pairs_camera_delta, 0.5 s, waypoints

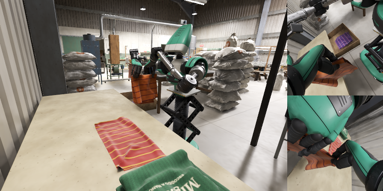R -54 -146 1088, -19 98 9, 48 17 -86, 0, tips 15 35 124, 21 48 125, 5 49 126, -13 47 122, -28 49 109. L 68 -163 1164, 6 96 28, 48 22 -85, 0, tips 15 -32 124, 21 -46 124, 5 -47 125, -12 -47 122, -28 -86 110. Base. Camera 1268, 1 -96 -29

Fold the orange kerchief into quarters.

R: position x=-1 y=+1 z=-1 thumb thumb_x=+5 thumb_y=+40 thumb_z=-21 index index_x=-3 index_y=-21 index_z=-11 middle middle_x=+0 middle_y=-13 middle_z=-7 little little_x=+0 little_y=+0 little_z=+0 | L: position x=-1 y=+1 z=-1 rotation rx=+0.1 ry=+0.0 rz=-0.1 thumb thumb_x=+5 thumb_y=-38 thumb_z=-19 index index_x=-2 index_y=+20 index_z=-11 middle middle_x=+0 middle_y=+11 middle_z=-6 ring ring_x=+0 ring_y=+0 ring_z=+0 | base forward=+83 left=+8 turn_left=+0.0
